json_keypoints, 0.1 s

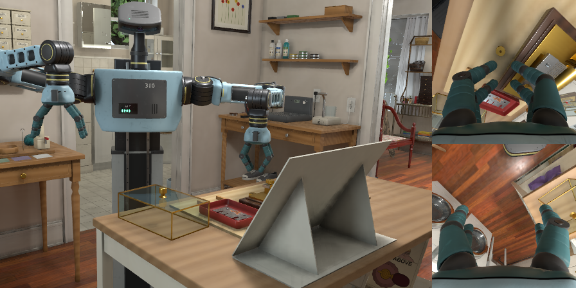R 447 -235 241, 0 0 -100, 7 100 0, 112, tips 19 -66 131, 19 66 131, -19 66 131, -19 -66 131. L 399 365 120, 1 0 -100, 46 89 0, 22, tips 19 19 131, 19 -19 131, -19 -19 131, -19 19 131. Base. Camera 1703 -63 435, -96 21 -18, 21 98 3
{"right": {"points": [447.2, -235.0, 360.6, 442.4, -300.6, 240.6, 451.5, -169.2, 240.6], "thumb": [18.6, -65.9, 131.2], "index": [18.6, 65.7, 131.2], "middle": [-18.6, 65.7, 131.2], "ring": [-18.6, -65.7, 131.2]}, "left": {"points": [397.8, 365.3, 239.7, 408.3, 383.9, 119.8, 389.1, 346.8, 119.7], "thumb": [18.6, 19.1, 130.9], "index": [18.6, -18.9, 131.3], "middle": [-18.6, -18.6, 130.7], "ring": [-18.6, 19.3, 130.8]}, "base": [0.0, 0.0, 0.000]}

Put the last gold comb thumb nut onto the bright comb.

{"right": {"points": [447.0, -235.1, 360.7, 442.2, -300.7, 240.7, 451.3, -169.3, 240.7]}, "left": {"points": [388.1, 362.1, 233.1, 386.9, 383.4, 113.2, 390.7, 341.6, 113.0], "thumb": [18.6, 19.3, 130.9], "index": [18.6, -19.3, 130.4], "middle": [-18.6, -18.9, 130.8], "ring": [-18.6, 19.4, 130.8]}}
